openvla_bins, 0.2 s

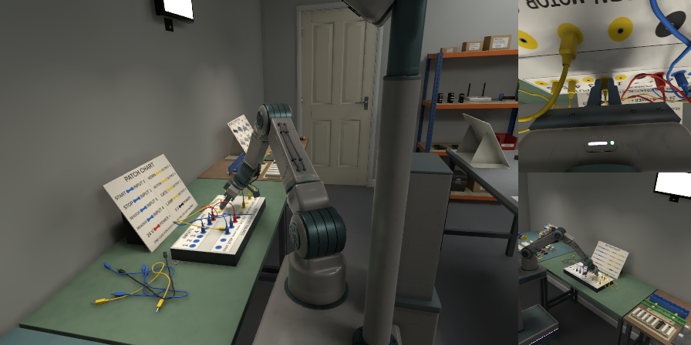R -156 143 1364, -55 73 40, -23 33 -91, 11. Base. Camera 639, -5 -95 -32

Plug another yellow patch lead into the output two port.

127 124 126 128 128 128 0 128 128 128
